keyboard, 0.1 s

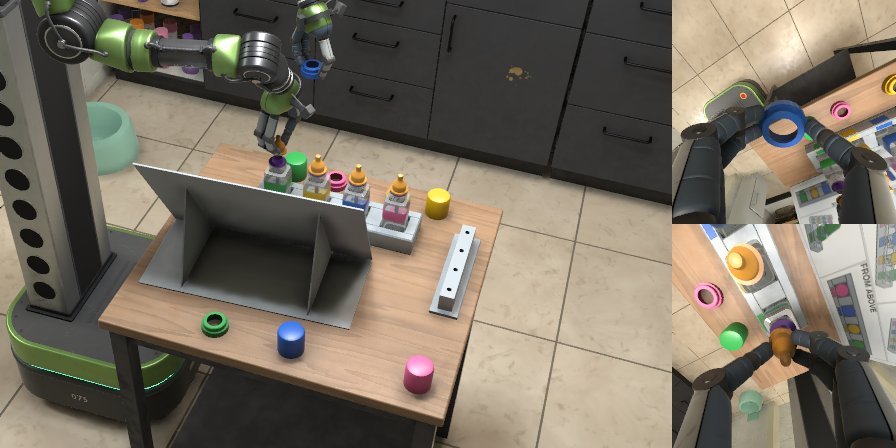R -67 1131 1468, -6 100 -4, -62 -7 -78, 17, tips 0 -19 144, 12 15 146, -12 15 146. L -1 1098 1703, 0 100 0, 61 0 -79, 41, tips 0 30 145, 12 -28 146, -12 -29 146. Base. Camera 1299, 3 68 74, 100 -4 0

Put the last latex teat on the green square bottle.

R> f3 x15 L> x15
